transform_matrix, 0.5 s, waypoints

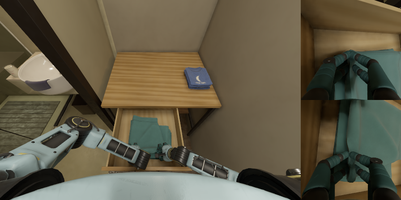R 252 -65 69, 25 37 -89, 95 10 31, 0, tips 19 -11 129, 19 4 127, -19 10 128, -19 -6 127. L 256 130 72, 32 42 -85, 95 -10 31, 0, tips 18 3 130, 19 -5 133, -19 -8 128, -19 9 129. Base. Head 0 55. Camera 124 -1 827, 57 0 -82, 0 -100 0
right matrix: -0.203 0.946 0.253 0.252 0.922 0.098 0.373 -0.065 0.328 0.309 -0.892 0.069; gripper: 0.000; thumb: 0.019 -0.011 0.129; index: 0.019 0.004 0.127; middle: -0.019 0.010 0.128; ring: -0.019 -0.006 0.127
left matrix: -0.048 0.946 0.321 0.256 0.904 -0.096 0.417 0.130 0.426 0.310 -0.850 0.072; gripper: 0.000; thumb: 0.018 0.003 0.130; index: 0.019 -0.005 0.133; middle: -0.019 -0.008 0.128; ring: -0.019 0.009 0.129
base: 0.000 0.000 0.000
head: 0.000 0.960

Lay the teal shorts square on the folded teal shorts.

right matrix: -0.202 0.946 0.253 0.250 0.923 0.098 0.373 -0.065 0.328 0.309 -0.893 0.067; thumb: 0.019 0.017 0.112; index: 0.019 -0.029 0.099; middle: -0.019 -0.028 0.099; ring: -0.019 0.028 0.099
left matrix: -0.049 0.947 0.319 0.253 0.907 -0.092 0.412 0.131 0.419 0.309 -0.854 0.070; thumb: 0.018 -0.027 0.107; index: 0.019 0.041 0.088; middle: -0.019 0.028 0.099; ring: -0.019 -0.028 0.098
